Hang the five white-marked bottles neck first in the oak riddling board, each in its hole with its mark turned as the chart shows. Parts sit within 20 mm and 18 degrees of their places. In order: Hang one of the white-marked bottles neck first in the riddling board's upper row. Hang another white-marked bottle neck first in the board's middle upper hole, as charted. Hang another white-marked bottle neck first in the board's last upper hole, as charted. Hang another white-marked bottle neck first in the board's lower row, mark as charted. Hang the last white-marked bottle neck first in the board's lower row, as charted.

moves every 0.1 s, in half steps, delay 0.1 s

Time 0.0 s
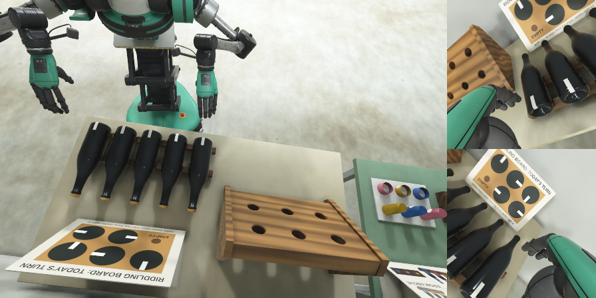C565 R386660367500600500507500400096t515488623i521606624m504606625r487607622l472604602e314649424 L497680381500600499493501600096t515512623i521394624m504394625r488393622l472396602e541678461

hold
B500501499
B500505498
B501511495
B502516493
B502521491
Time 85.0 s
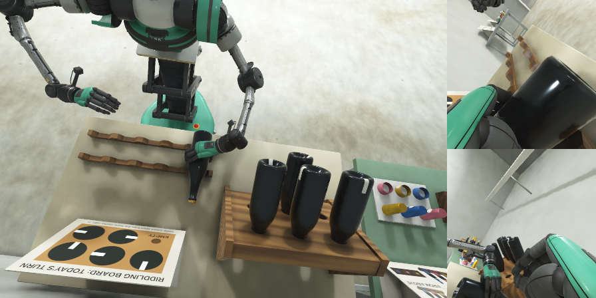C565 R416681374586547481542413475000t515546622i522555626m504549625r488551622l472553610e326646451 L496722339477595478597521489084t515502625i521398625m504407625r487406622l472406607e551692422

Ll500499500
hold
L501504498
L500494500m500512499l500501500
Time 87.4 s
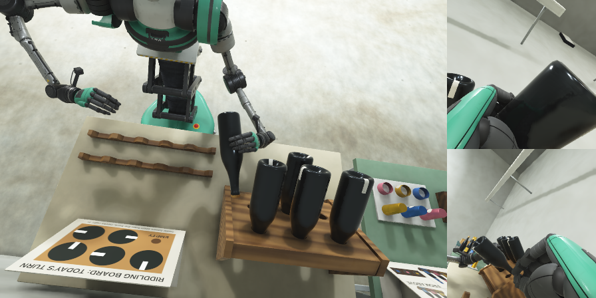C565 R417681374586547481542413475000t515545622i521555626m504549625r488551622l472553610e326646451 L527679338407486465476593527084t512506624i521403627m503411626r487408622l472405607e529710433

L537470491514484555500t506460502i500511502
L536474490514482555500
L534472489514482555500t508460502i500511502
L532472488514482555500
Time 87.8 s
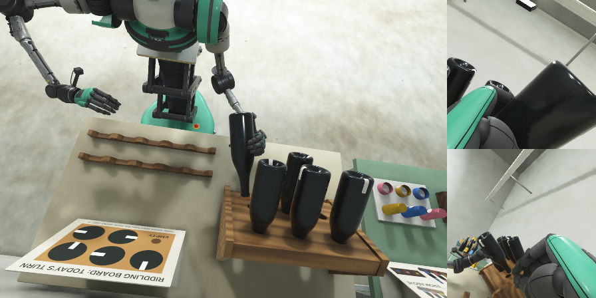C565 R417681374586547481542413475000t515545622i521555626m504549625r488551622l472553610e326646451 L537674335425456451438572530084t512505624i520403627m503410626r487407622l472405607e516713436

L532472488515482553500r500503500e440510518
L531472487518480548500e459508525
Ri500498499 L532472485520482545500e472506524
L530472484519488537500t508463501i500514502m501509499e486502514
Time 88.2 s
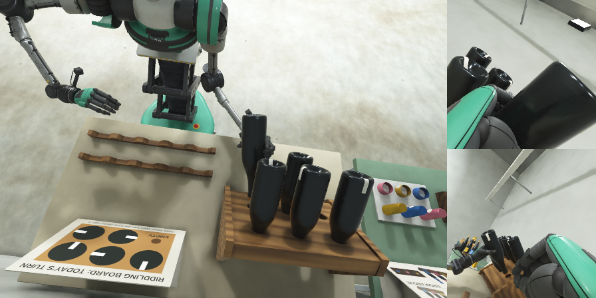C565 R417681374586547481542413474000t515545622i521555626m504549625r488551622l472553610e326646451 L547671331454440435412539527084t512504625i520401626m503409625r487407622l472405607e507715440

Rt499500500 L527476482519492525500e501500506
L516478480514498512500e509498497
L507484483t508466501m501512500r500506501
L499488490501502498500
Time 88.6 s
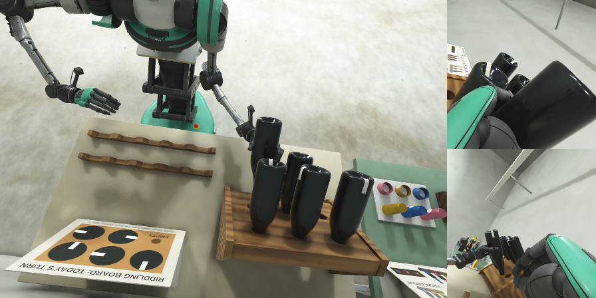C565 R417681374586547481542413475000t515546622i522555626m504549625r488551622l472553610e326646451 L554669327467442426406520526081t513501625i519403626m503408625r487406621l472405607e508715440

hold
Lt508467501r500507500
hold
Rt499499500
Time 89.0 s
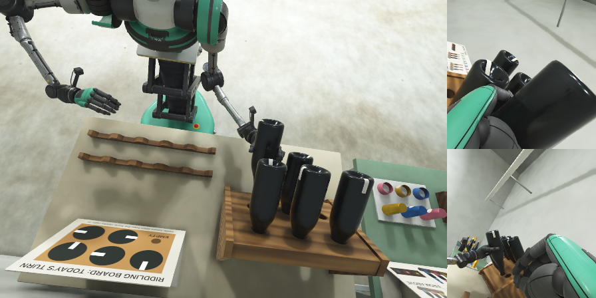C565 R417681374586547481542413475000t515546622i522555626m504549625r488551622l472553610e326646451 L554669326466442426406521527081t514501625i518403626m503408626r486407622l472405607e508715440

Lr500505500
L496488502
L495486504
hold
Lt505467501i502513503r501504501
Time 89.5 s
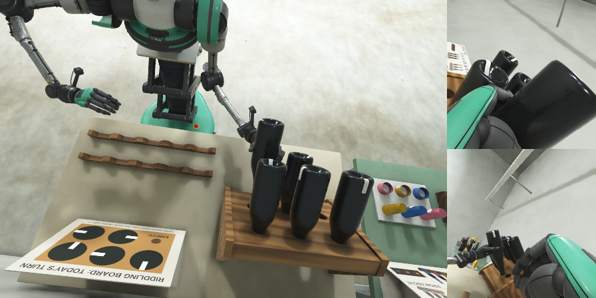C565 R417681374586547481542413475000t515545622i522555626m504548625r488551622l472553610e326646451 L554669326466442426406521527081t515501625i518403626m503408626r486407622l472405607e508715440

hold
Lr501506501
hold
L496488502497500501500
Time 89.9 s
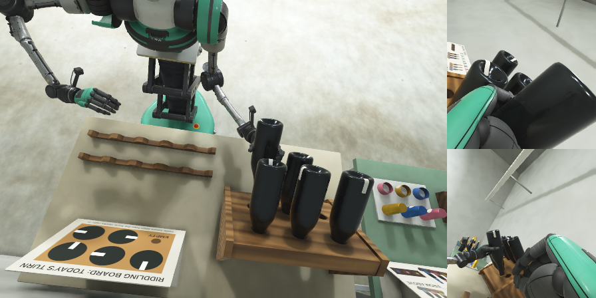C565 R417681374586547481542413475000t515545622i522555626m504548625r488551622l472553610e326646451 L554669326466442426406521527083t513502625i519400626m503409626r487407622l472405607e508715440

L496488502494500501500
L494488501491498503500
Ri499497500 L494490501487498506500
L493490500487500506500t509466501m501510499
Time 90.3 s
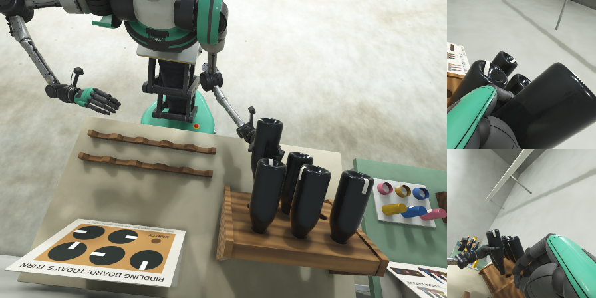C565 R417681374586547481542413475000t515545622i522555626m504548625r488551622l472553610e326646451 L553668326468438429405520525083t513502625i519400626m503409626r487407622l472405607e505714437

Ri500497499 L494488501488500504500
L496488502491498503500
L496488502
L494490501497500501500
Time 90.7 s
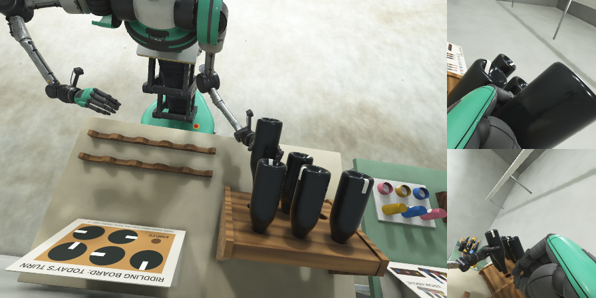C565 R417681374586547481542413475000t515545622i522554626m504548625r488551622l472553610e326646451 L553668327471431433404519523083t515502625i519400626m503409626r487408622l472405607e502713434

Ri499498499
hold
Rt499500500
hold
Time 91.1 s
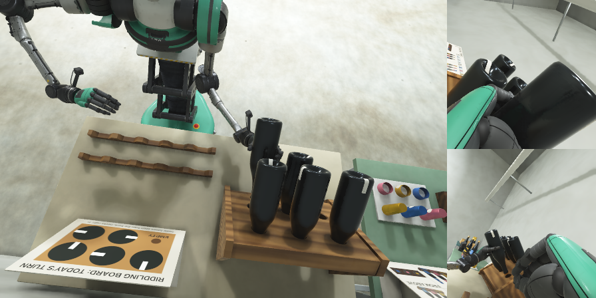C565 R417681374586547481542413475000t515545622i521554625m504549625r488551622l472553610e326646451 L553668327471431434404519523083t515502625i519400626m503409626r487408622l472405607e502713434

L498490499
L498492496497500501500t506466501i502515503m501510500r500505500
L497496491
L496502485496502502500
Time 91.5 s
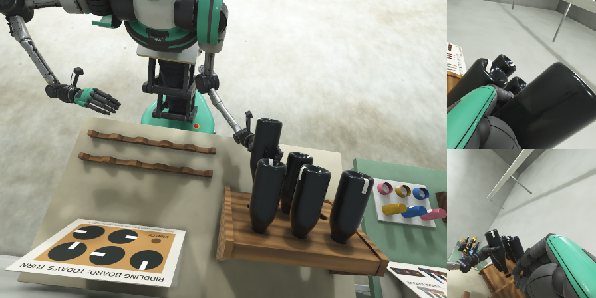C565 R417681374586547481542413475000t515545622i521555625m504549625r488551622l472553610e326646451 L553669326471430435404519523084t515502625i520399626m503409626r487408622l472405607e502713433

L498504482
L497506479
L495510475499500502500
L494514469
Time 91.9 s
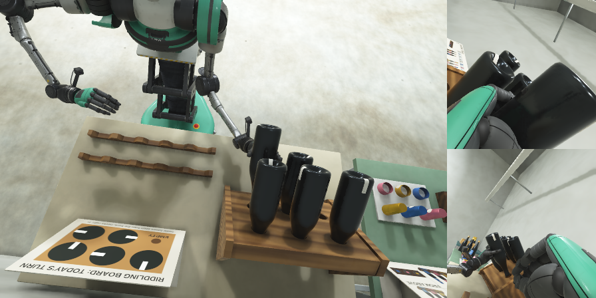C565 R417681374586547481542413475000t515545622i521555625m504549625r488551622l472553610e326646451 L553673321471428436404518523083t514502625i520399626m503409626r487408622l472405607e502711428

L493516467500500500500
L493516464
L493516464
L495516465
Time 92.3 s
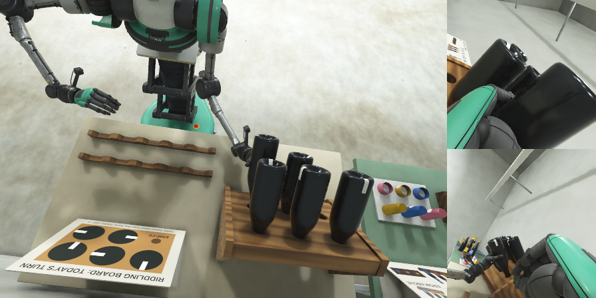C565 R417681374586547481542413474000t515545622i521555625m504549625r488551622l472553610e326646451 L552679313471428436404518523083t514502625i520399626m503409626r487408622l472405607e504708421

L495514468
L496510473
L496506478e506482470
L495502482e501482474
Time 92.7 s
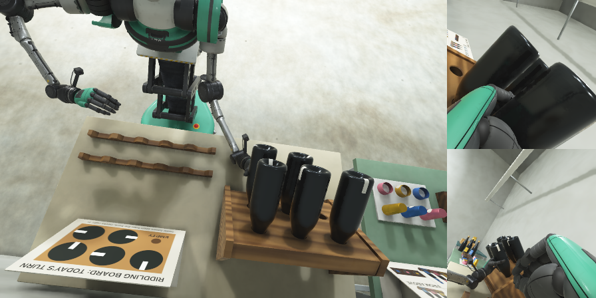C565 R417681374586547481542413474000t515545622i521555625m504549625r488551622l472553610e326646451 L551684307471428437404518523083t515502625i520399626m503409626r487408622l472405607e507704414

L495498489e498488482
L496496495t502463500i500518503m501508498r501503500e498492489
Le496498495
hold
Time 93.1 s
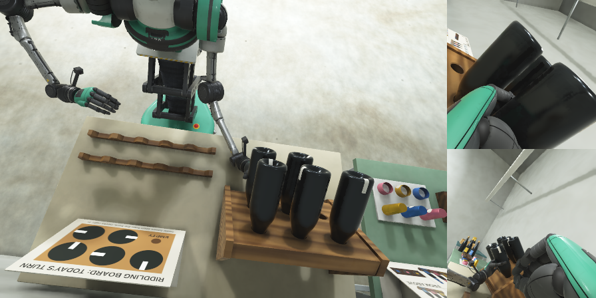C565 R417681374586547481542413475000t515545622i521555625m504549625r488551622l472553610e326645451 L551684306471428437404518523083t513503625i520400626m503410625r487408622l472405607e506702411

L499496497r501501500
hold
L498492499500500500500
hold
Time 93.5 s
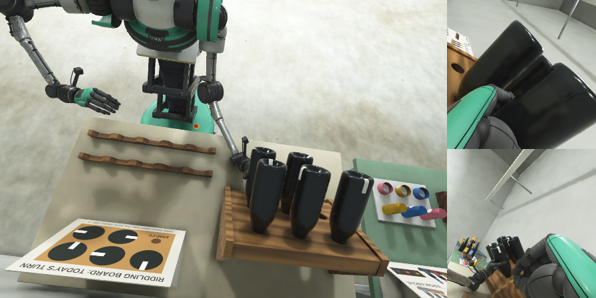C565 R417681374586547481542413475000t515545622i521555625m504549625r488551622l472553610e326646451 L551684306471428437404517524083t514503625i520400626m503409625r488408622l472405607e506703411

hold
hold
L498498499t503473502i500512503m501505500r500502500
Lt501493501i500503501m500502500r500501500
Lt500501500i500499500m500499500r500499500l500499500
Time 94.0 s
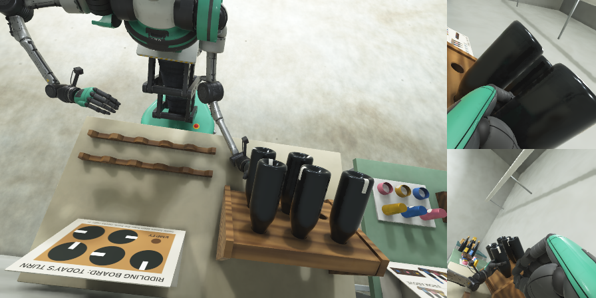C565 R416681374586547481542413475000t515545622i521555625m504549625r488551622l472553610e326645451 L551684306471428437404518524084t512504624i519400626m503409625r487408622l472405607e506702411

Li501498499r500498500l500498499
L499500497t502500501m500498500r500497500l500498499
Lt502499501m500497500r500497500l500498499
Lt503500500i501498499m500492500r500493500l500494497
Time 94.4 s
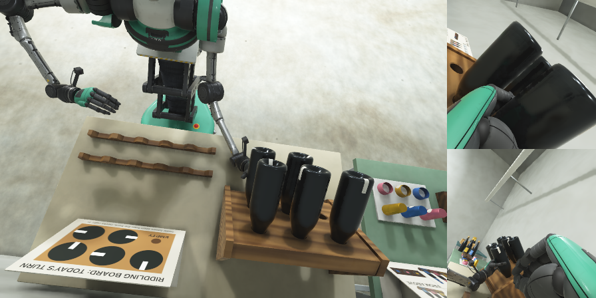C565 R417681374586547481542413475000t515545622i521555625m504549625r488551622l472553610e326646451 L551684306471427438404518523094t511512623i519399626m503407625r487405622l473404607e506702411

Lt504498501i501496499m501488500r500492500l500493497
Lt505498501i502495498r500492500l499493496
Li502494498
Lt503498501i502495498l499498499
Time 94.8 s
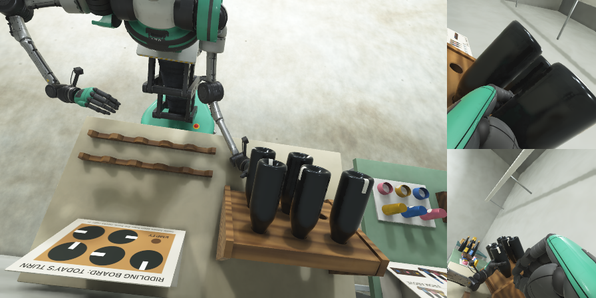C565 R417681374586547481542413475000t515545622i521555625m504549625r488551622l472553610e326646451 L551684306471428437404518523096t515512623i521396625m504396625r487396622l472396602e506702411

Ll500501501
L501500503l500501501
L502498508t501497501i500496499
L502496518500498500500e497514519
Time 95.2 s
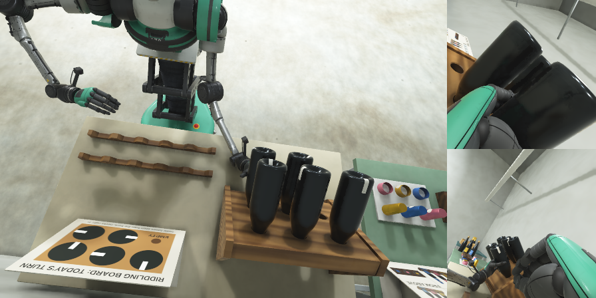C565 R417681374586547481542413475000t515545622i521555625m504549625r488551622l472553610e326646451 L551684306471428437404518523096t516512623i522394624m504395625r487395622l472397603e506703412

L504494529t500497501i499498499e499522533
L508492542i499502500e497528544
L508482556t499500500i499502501e488530554
L509474566t499502499e482530563
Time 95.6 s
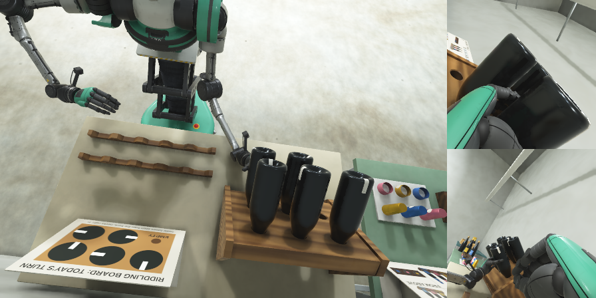C565 R417681374586547481542413475000t515545622i521555625m504549625r488551622l472553610e326646451 L552682315472428436404518522096t516510624i521393624m504395625r487395622l472397603e505708421

L509466576t499501500i500502501
L510464582498500499500
L511464584494500494500
L511466584492500487500e505518564
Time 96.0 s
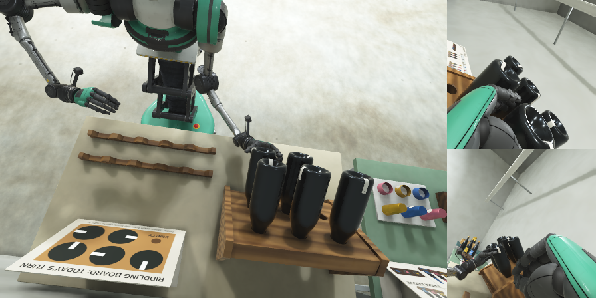C565 R417681374586547481542413475000t515545622i521555625m504549625r488551622l472553610e326645451 L555674332470428437405520522096t515511623i521395624m504395625r487395622l472397603e501713436

L510470586491500477500e524516562
L510470586491498467500e539512560
L511472587489494459500e545506554
L513476585489490459500e533502544
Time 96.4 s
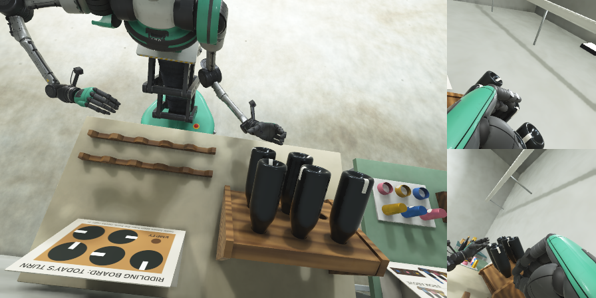C565 R417681374586547481542413475000t515545622i521555625m504549625r488551622l472553610e326646451 L556668350456433441411542518096t515510624i521395624m504395625r487395622l472397603e508716449

L515482575493490474500e518500541
L516488559496494488500e507500536
L512492539e502500526
L509496523
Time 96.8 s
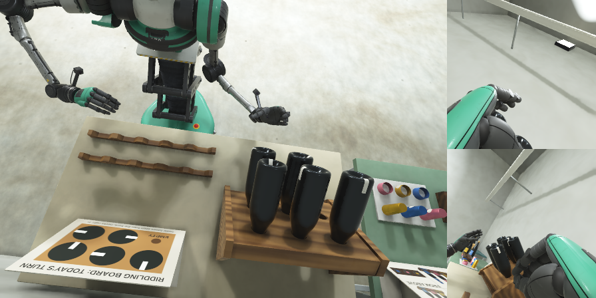C565 R417681374586547481542413475000t515545622i521555625m504549625r488551622l472553610e326646451 L559666363451437440416553513096t515510624i521395624m504395625r487395622l472397603e511716457

L506498509
hold
hold
hold
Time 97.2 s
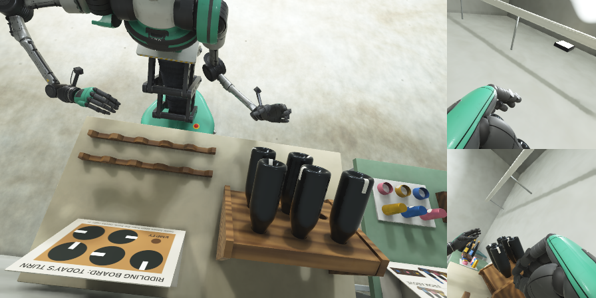C565 R417681374586547481542413475000t515545622i521555625m504549625r488551622l472553610e326646451 L560665364451437440416553513096t515510624i521395624m504395625r487395622l472397603e511716457

L499498502500498500500
Rt499498500i500499500m500502501r500501500l500501500
Rt498483503i501513503m499511503r499516504l496514502 L500500500
Rt499461504i502531503m497542504r499540504l496535500
Rt500446500i500546499m500551501r499544501l500540496
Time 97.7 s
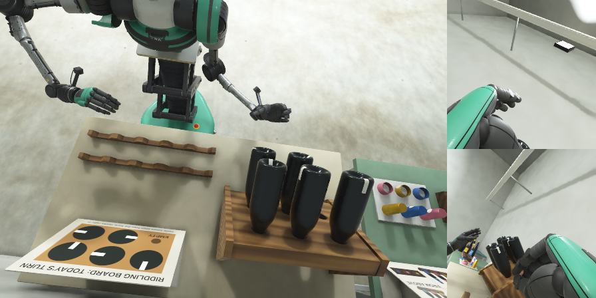C565 R417681374586547481542413475009t514535624i522562628m503556627r487561625l470562611e326646451 L560665364451437440416553512096t515510624i521395624m504395625r487395622l472397603e510716457

Rt501458497i499537495r501538496l502530493
Rr501520495l502513495
Rt500493498m501508498l502510495
Rm501505498l502506497
